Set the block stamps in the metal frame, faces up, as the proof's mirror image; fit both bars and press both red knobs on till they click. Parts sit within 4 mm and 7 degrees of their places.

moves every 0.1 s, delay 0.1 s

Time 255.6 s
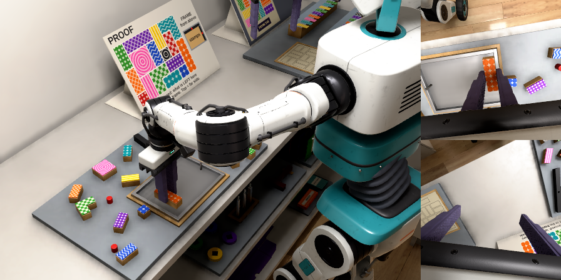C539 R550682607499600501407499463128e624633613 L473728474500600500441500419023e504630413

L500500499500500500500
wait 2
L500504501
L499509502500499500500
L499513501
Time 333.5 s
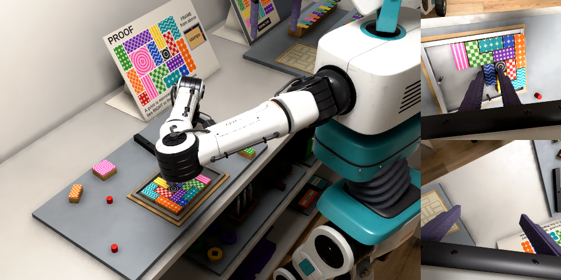C539 R550682607499600501407499463128e624633613 L476734494483596477444471423029e484660435

hold
L500499501
L501492502504500498500
L503484504507501495505
L507481509506505495500
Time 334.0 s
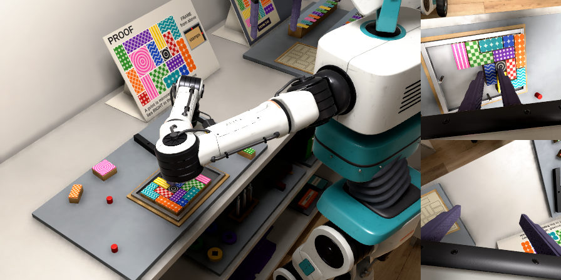C539 R550682608499600501407499463128e624633613 L476733494484596479443474422029e485658434

L512483517504510497500
L519488526503514498500
L524492532502515497500
L526496534502516497500e488512529
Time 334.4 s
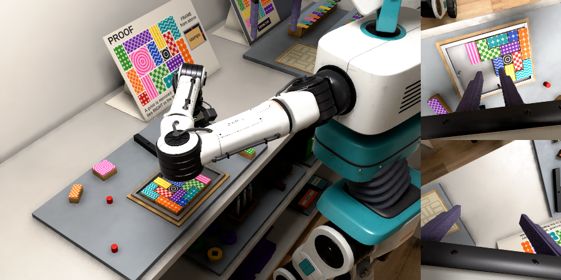C539 R550682608499600501407499463128e624633613 L482725501488598488431483429034e484658435

L526499535503516497500
L527500536503516496500
L527500536502516496500
L526500536502516496500
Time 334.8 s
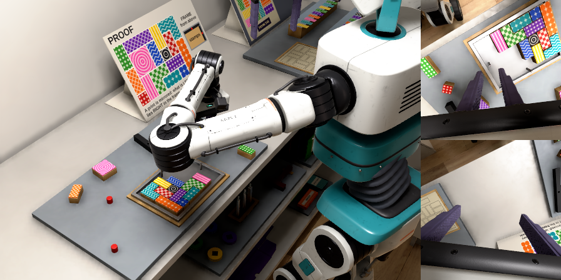C539 R550682607499600501407499463128e624633613 L494724517491599494415489448034e480664449

L526501535502516496500
L525504532502516496500
L522508528502516496500
L517510522502515496500
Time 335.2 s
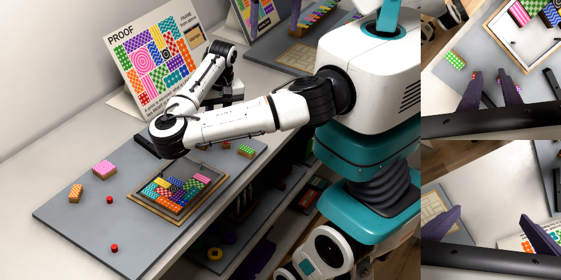C539 R550682608499600501407499463128e624633613 L506725532496600498404495471034e478670466

L512510515501512497500
L506506508501507498500
hold
hold
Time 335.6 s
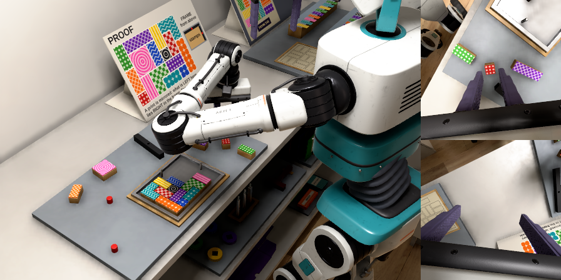C539 R550682608499600501407499463128e624633613 L511729539500600500401500489034e479673473

L500508499
L500517499500499501500
L500519499
L500516500500500500500
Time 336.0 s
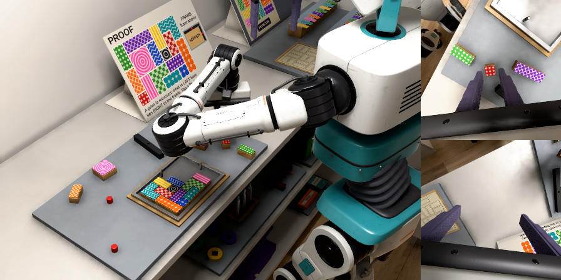C539 R550682608499600501407499463128e624633613 L511733539500600500401500488034e479675472

L499509500
L500503500
hold
L500500500500500500478
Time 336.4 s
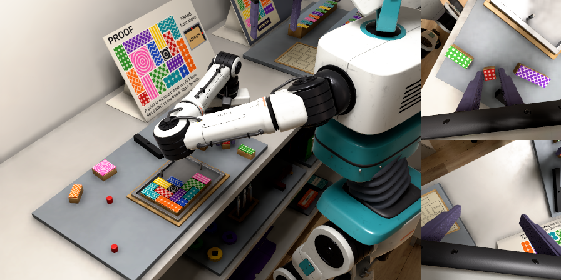C539 R550682608499600501407499463128e624633613 L511737539500600500401500488034e480677471

hold
hold
hold
hold
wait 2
